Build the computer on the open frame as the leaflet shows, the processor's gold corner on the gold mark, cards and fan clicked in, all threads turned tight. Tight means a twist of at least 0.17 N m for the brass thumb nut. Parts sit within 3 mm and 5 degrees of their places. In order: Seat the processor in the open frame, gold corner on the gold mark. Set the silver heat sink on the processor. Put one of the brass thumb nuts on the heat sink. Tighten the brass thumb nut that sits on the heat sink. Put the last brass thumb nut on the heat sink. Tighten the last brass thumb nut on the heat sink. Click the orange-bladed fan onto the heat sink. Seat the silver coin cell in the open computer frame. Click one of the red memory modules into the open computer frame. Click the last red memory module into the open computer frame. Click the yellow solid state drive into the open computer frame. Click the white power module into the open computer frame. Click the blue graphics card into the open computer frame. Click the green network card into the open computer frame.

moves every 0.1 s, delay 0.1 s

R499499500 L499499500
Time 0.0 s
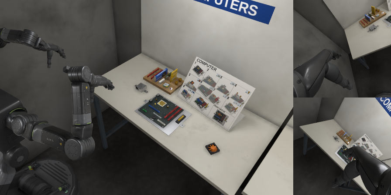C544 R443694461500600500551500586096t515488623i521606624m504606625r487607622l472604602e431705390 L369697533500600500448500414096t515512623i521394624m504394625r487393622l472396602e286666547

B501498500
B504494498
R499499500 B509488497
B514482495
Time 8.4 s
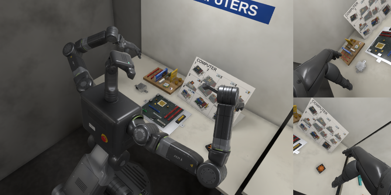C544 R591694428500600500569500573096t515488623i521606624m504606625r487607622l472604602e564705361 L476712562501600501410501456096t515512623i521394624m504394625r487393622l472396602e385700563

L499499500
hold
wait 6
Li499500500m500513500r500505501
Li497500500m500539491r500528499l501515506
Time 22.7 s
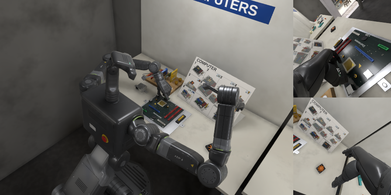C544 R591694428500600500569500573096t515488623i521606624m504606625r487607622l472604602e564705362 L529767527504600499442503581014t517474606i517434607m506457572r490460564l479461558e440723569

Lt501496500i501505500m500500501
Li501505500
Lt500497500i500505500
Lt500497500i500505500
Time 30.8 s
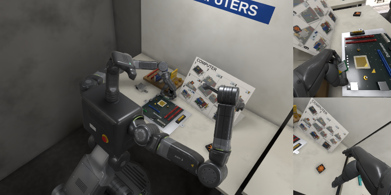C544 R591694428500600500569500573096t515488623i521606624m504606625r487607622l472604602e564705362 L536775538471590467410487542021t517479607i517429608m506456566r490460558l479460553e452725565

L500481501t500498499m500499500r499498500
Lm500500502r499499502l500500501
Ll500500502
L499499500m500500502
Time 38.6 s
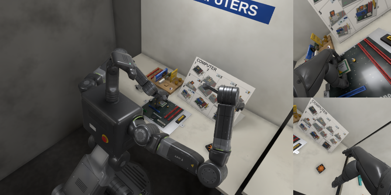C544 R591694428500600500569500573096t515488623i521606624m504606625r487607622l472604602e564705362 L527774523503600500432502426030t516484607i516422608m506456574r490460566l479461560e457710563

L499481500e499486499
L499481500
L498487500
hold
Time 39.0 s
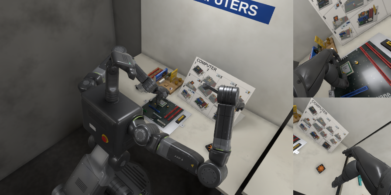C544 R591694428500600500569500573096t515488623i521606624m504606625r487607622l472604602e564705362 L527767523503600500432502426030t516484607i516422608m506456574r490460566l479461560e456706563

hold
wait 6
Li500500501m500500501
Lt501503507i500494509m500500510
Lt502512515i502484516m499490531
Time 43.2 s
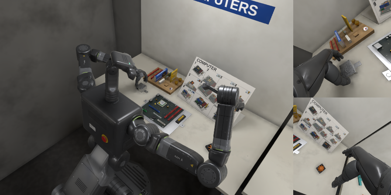C544 R591694428500600500569500573096t515488623i521606624m504606625r487607622l472604602e564705362 L492765563500600500433500425072t515497625i523409625m506410625r490460566l479461560e400708569

L499511500
L499503500
hold
Lt500498500i500502500m500503500
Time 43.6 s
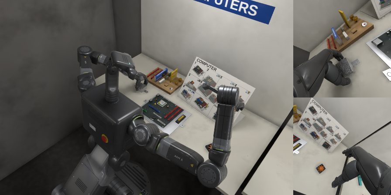C544 R591694428500600500569500573096t515488623i521606624m504606625r487607622l472604602e564705362 L492771563500600500433500425072t515497625i523409625m506410625r490460566l479461560e400710569

Lt500496500i500505500m500505500
Lm500505500
Lt500496500i500505500m500505500
Lt500497500i500505500m500505500
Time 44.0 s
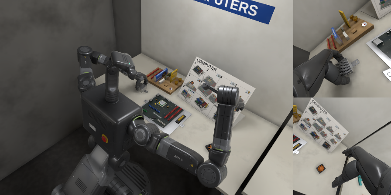C544 R591694428500600500569500573096t515488623i521606624m504606625r487607622l472604602e564705362 L492771563500600500433500425064t515493625i523414625m506415625r490460566l479461560e400710569

Lt500496500i500505500m500505500
Li500505500m501500500
Lt500496500i500505500m500499500
Lt500492499m500505499
Lt502471495i499513498m499515496r500500497l500499498
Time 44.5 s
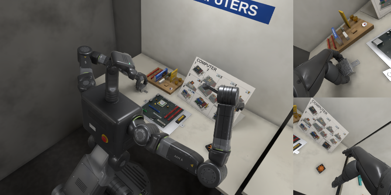C544 R591694428500600500569500573096t515488623i521606624m504606625r487607622l472604602e564705362 L492771563500600500433500425056t515490625i524419626m506418625r490460566l479461560e400710569

Lt504453486i498523495m499523493l501500497
Lt505449482i498527494m499525492r500500497l501500497
Lt505448480i498529493m500527491r500500497l501500498
Lm500528491r500500497l500500498
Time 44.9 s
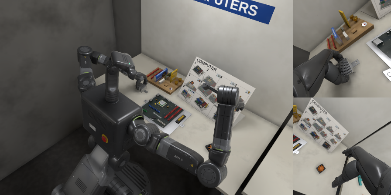C544 R591694428500600500569500573096t515488623i521606624m504606625r487607622l472604602e564705362 L492771563500600500433500425051t515487624i524420625m506421625r490460563l479461557e400710569

Lr500500497l500500498
Lt505448479i497529492r500500497l500500498
hold
Lr500499497l500499498
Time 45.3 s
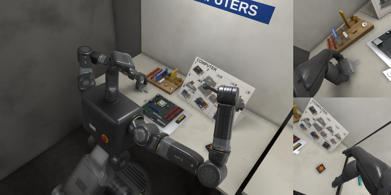C544 R591694428500600500569500573096t515488623i521606624m504606625r487607622l472604602e564705362 L492771563500600500433500425051t515487625i525421625m507420625r491460559l479461554e400710569

L499497500
L499494500
L499489500t506448479r499499499l500499499
L499486500
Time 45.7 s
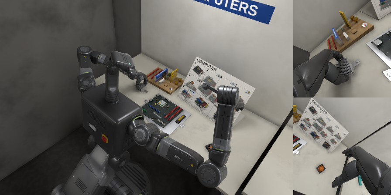C544 R591694428500600500569500573096t515488623i521606624m504606625r487607622l472604602e564705362 L492770563500600500433500425051t515487624i525421625m507421625r491459557l479460552e400710569

L499487500
Lr500499499l500499499
hold
hold
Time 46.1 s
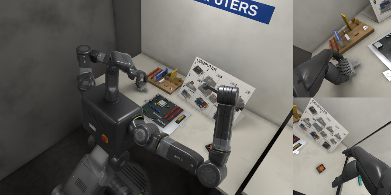C544 R591694428500600500569500573096t515488623i521606624m504606625r487607622l472604602e564705362 L492766563500600500434500425051t515487624i525421625m507421625r490458556l478458551e400708569

hold
hold
L500499500
hold
hold
Lt507448479r500499500
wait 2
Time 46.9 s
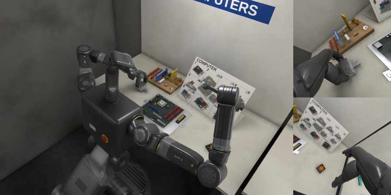C544 R591694428500600500569500573096t515488623i521606624m504606625r487607622l472604602e564705362 L492766563500600500433500425051t516487625i525421625m507421625r490457556l478458551e400708569

L507494491e513493502
L516489481500500501500
L526483471
L531481465500501500500
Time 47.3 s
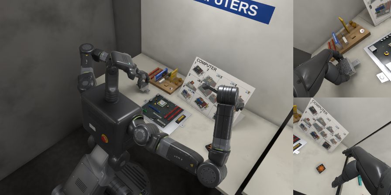C544 R591694428500600500569500573096t515488623i521606624m504606625r487607622l472604602e564705362 L496763558500600500433500425051t517487625i525421625m507421625r490457556l478458551e405706570

L534481460500501500500e555483500
L536482459500501500500e560483495
L537486458500501501500e560485492
L536492458499502501500e559491487
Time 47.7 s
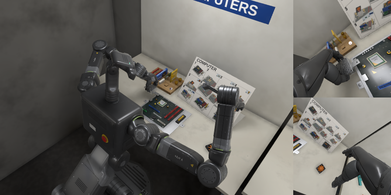C544 R591694428500600500569500573096t515488623i521606624m504606625r487607622l472604602e564705362 L511756542499600500432500426051t517487625i525421625m507421625r490457556l478458551e427700571

L534499459e556495484
L532504462e552500482
L522511473e538504485
L513514484500501499500
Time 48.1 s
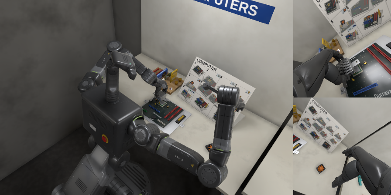C544 R591694428500600500569500573096t515488623i521606624m504606625r487607622l472604602e564705362 L526757526498600500431499427051t517487625i525421625m507421625r490457556l478458551e450698564

L504510494
hold
L498499500500500500500
hold
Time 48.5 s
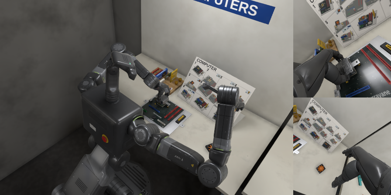C544 R591694428500600500569500573096t515488623i521606624m504606625r487607622l472604602e564705362 L528761523499600500431499428051t517487625i525421625m507421625r490457556l478458551e456700562

hold
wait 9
Lt504448479
L498500500500500501500
L498502500500501501500
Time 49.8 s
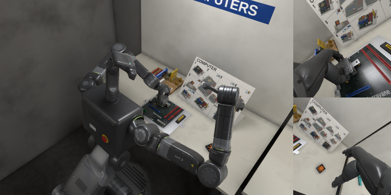C544 R591694428500600500569500573096t515488623i521606624m504606625r487607622l472604602e564705362 L528760523499600500431499428051t517487625i525421625m507421625r490457556l478458551e456700562

L498503500
L498502500
L499502500
L499502500
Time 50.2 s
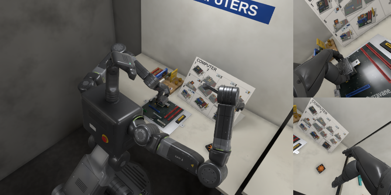C544 R591694428500600500569500573096t515488623i521606624m504606625r487607622l472604602e564705362 L527762523497600500430498428051t516487625i525421625m507421625r490457556l478458551e456700562

L499502500
L499502500
L499502500
L499502500
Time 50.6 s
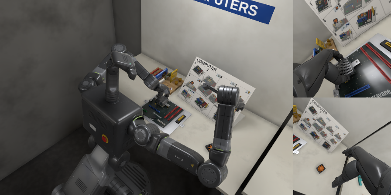C544 R591694428500600500569500573096t515488623i521606624m504606625r487607622l472604602e564705362 L528763523498600500430498428051t516487625i525421625m507421625r490457556l478458551e457701562

L499502500
L499502500
L499502500
hold
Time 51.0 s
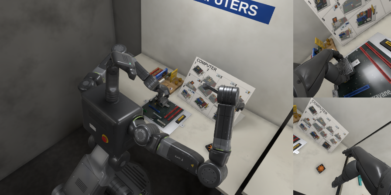C544 R591694428500600500569500573096t515488623i521606624m504606625r487607622l472604602e564705362 L528765523497600500430498428051t516487625i525421625m507421625r490457556l478458551e457702562

L499500500
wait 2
L498500500t501468493i498517497m499516496
Lt500497500i500502500m500502500
Lt500501500i500499500m500499500
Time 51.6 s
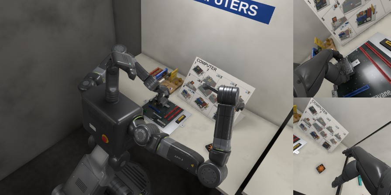C544 R591694428500600500569500573096t515488623i521606624m504606625r487607622l472604602e564705362 L528765523498600500430498428052t516488625i524421625m507421625r490457556l478458551e457703562

Lt500501500i500498500m500498500
Li500498500m500498500
L499499500t500501500i500498500m500498500
Lt500507499i500493500m500493500r500501502l500501501
